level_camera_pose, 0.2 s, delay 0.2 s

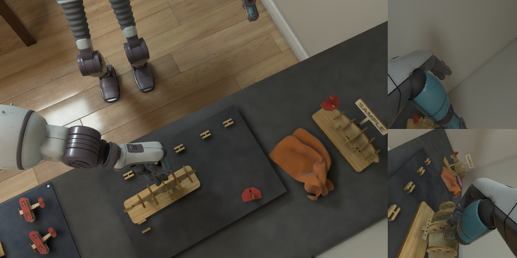R -87 1040 173, 34 81 -47, 90 -15 40, 0, tips 21 43 154, 25 64 155, 9 56 79. L 165 627 465, 61 23 -76, -78 0 -63, 119, tips 21 14 152, 30 -130 154, 6 -130 154. Camera 1984, 0 96 29, 100 0 0
R478760293534581453590485540000t500500500i500500500m500500500 L541657366561523424422500437119t500500500i500500500m500500500

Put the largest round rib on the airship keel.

R478757294534581453590485540004t500494499i497515502m500499504
